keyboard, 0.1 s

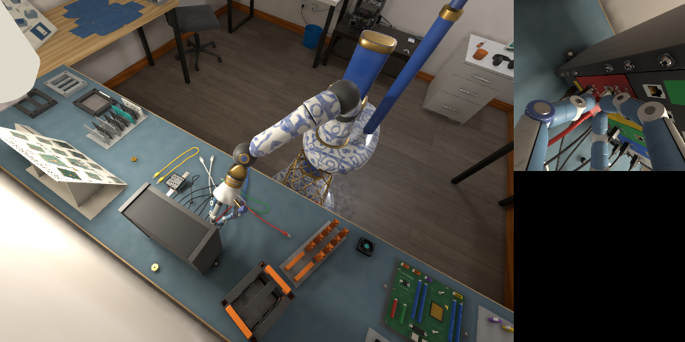R -86 772 272, -36 74 -56, -93 -35 14, 9, tips 0 -14 145, 8 4 144, -12 8 146. Base. Camera 953, 6 85 52, 100 -7 0

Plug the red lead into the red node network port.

> s1 i1 q1 x9
